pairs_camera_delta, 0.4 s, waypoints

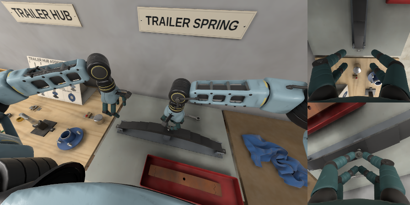R 89 106 513, 0 65 76, -81 -45 38, 12, tips 19 -14 130, 19 14 130, -19 5 128, -19 -7 128. L -175 30 497, 0 65 76, -23 74 -63, 56, tips 19 36 131, 19 -36 131, -19 -36 131, -19 36 131. Base. Camera 608, 0 -65 -76

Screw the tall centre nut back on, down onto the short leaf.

R: position x=+0 y=+6 z=+7 rotation rx=+0.1 ry=+0.0 rz=+0.0 grip=-12 thumb thumb_x=+0 thumb_y=+7 thumb_z=-3 index index_x=-1 index_y=-13 index_z=-5 middle middle_x=+0 middle_y=-4 middle_z=-2 ring ring_x=+0 ring_y=+5 ring_z=-2 | L: position x=+0 y=+0 z=+0 rotation rx=+0.0 ry=-0.1 rz=+0.1 grip=+1 thumb thumb_x=+0 thumb_y=+1 thumb_z=+0 index index_x=+0 index_y=+0 index_z=+0 middle middle_x=+0 middle_y=+0 middle_z=+0 ring ring_x=+0 ring_y=+0 ring_z=+0
